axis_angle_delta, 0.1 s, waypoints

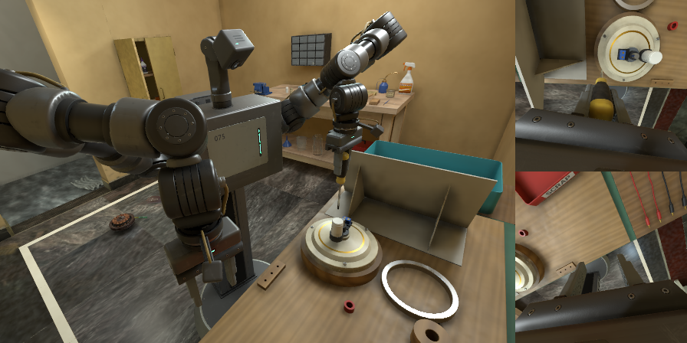R 490 -270 248, 0 0 -100, 0 -100 0, 56. L 365 214 264, 1 1 -100, 10 -99 0, 29. Base. Camera 787 -345 634, -75 46 -48, 56 83 -7

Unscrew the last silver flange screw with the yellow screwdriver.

right position: 0.0 0.0 -0.1
left position: -1.1 -1.7 0.0; rotation: 0.01 0.02 -1.00 31.4; gripper: 0.0
base: 0.0 0.0 0.0
